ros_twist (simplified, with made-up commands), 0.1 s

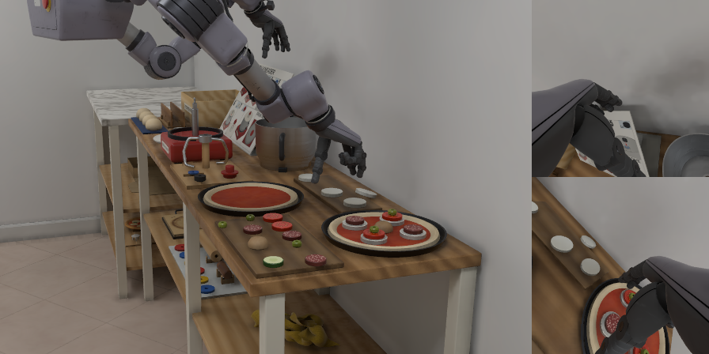R 389 -519 125, 0 0 -100, 100 0 0, 96, tips 15 -12 123, 26 105 124, 5 106 125, -11 40 68, -27 37 63. L 650 113 345, 13 -2 -99, -91 -39 -11, 96, tips 15 12 123, 26 -105 124, 5 -106 125, -16 -106 122, -40 -102 103. Base. Camera -543 -1649 512, 53 81 -26, 84 -55 0

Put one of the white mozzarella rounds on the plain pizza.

right_twist: {linear: {x: 0.027, y: -0.017, z: 0.001}, angular: {x: -0.05, y: -0.07, z: -0.09}}
right_gripper: {position: 0.096}
right_thumb: {thumb_x: 0.000, thumb_y: 0.027, thumb_z: 0.009}
right_index: {index_x: 0.000, index_y: -0.020, index_z: 0.010}
right_middle: {middle_x: 0.000, middle_y: -0.030, middle_z: 0.000}
right_ring: {ring_x: 0.000, ring_y: 0.000, ring_z: 0.000}
right_little: {little_x: -0.001, little_y: 0.003, little_z: -0.015}
left_twist: {linear: {x: 0.000, y: 0.000, z: 0.000}, angular: {x: 0.00, y: 0.00, z: 0.00}}
left_gripper: {position: 0.096}
left_thumb: {thumb_x: 0.000, thumb_y: 0.000, thumb_z: 0.000}
left_index: {index_x: 0.000, index_y: 0.000, index_z: 0.000}
left_middle: {middle_x: 0.000, middle_y: 0.000, middle_z: 0.000}
left_ring: {ring_x: 0.000, ring_y: 0.000, ring_z: 0.000}
left_little: {little_x: 0.000, little_y: 0.000, little_z: 0.000}
cmd_vel: {linear: {x: 0.000, y: 0.000}, angular: {z: 0.00}}
